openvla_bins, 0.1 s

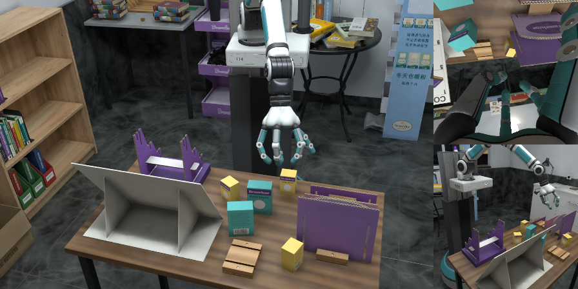R 186 41 1307, 4 100 7, 24 6 -97, 39, tips 0 -10 147, 110 -36 130, 22 30 147, -22 29 147, -35 -11 147. Base. Camera 1035, -6 -84 -54

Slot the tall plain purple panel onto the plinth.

137 131 118 127 152 119 63 128 128 128 128 128 128 128 128 128 128 128 128 128 128 128 128 128 128
